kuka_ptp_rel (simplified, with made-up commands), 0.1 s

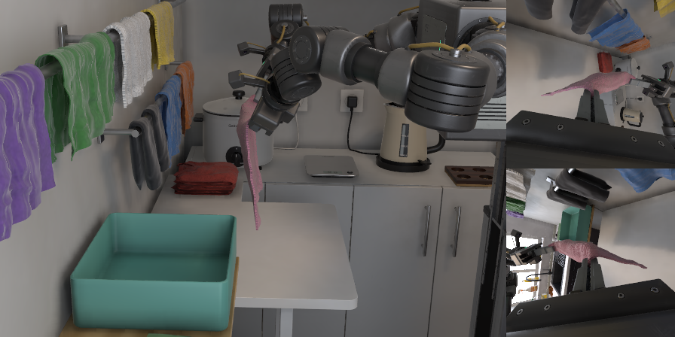R joints 69 27 -50 119 -70 -16 -27, 514 -1 326, 30 77 -57, 36 -64 -68, 3. L joints 88 66 -81 120 -44 12 -41, 513 227 327, 32 -73 -60, -34 -68 64, 3. Torso joints 843. Base. Camera 497 1540 645, 2 -95 -30, -100 -2 1

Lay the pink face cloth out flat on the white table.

R: PTP_REL {A1 -0.81, A2 0.02, A3 -0.14, A4 -2.11, A5 1.00, A6 0.29, A7 -2.82}
R: GRIP(5.0)
L: PTP_REL {A1 -0.85, A2 -1.14, A3 -0.47, A4 -1.98, A5 0.65, A6 -0.04, A7 -1.39}
L: GRIP(4.6)
